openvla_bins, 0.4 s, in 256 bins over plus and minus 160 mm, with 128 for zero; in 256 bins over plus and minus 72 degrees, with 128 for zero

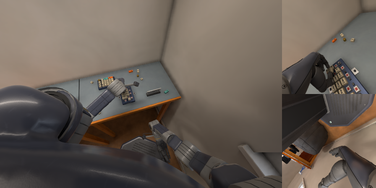R 167 445 645, 34 63 -70, 12 71 70, 96, tips 15 -12 123, 21 106 124, 4 106 125, -13 107 122, -28 104 102. L -128 -37 711, -1 45 89, 21 87 -44, 5, tips 18 -31 107, 18 -59 109, 7 -45 67, -10 -41 59, -21 -40 54. Base. Camera 1438, 0 -52 -86

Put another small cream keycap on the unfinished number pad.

128 128 128 128 128 128 255 128 128 128 128 128 128 128 128 128 128 128 128 128 128 128 128 133 132 128 121 116 0 128 128 128 128 128 128 128 128 128 128 128 128 128 128 128 128 128 128
